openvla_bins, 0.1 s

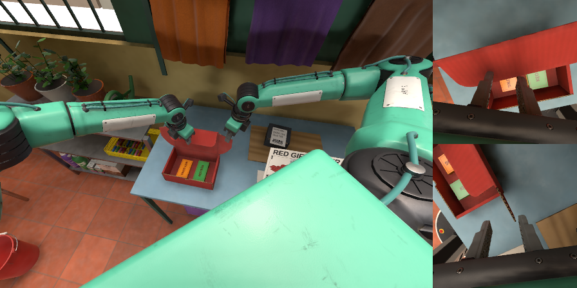R 58 -34 711, -20 54 82, 51 -66 55, 40. L -135 -22 732, 4 43 90, 79 54 -29, 35. Base. Head -30 54. Camera 790, 0 -58 -81

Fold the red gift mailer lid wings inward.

128 128 128 128 128 128 93 128 126 124 128 128 128 80 128 128 128 128 128
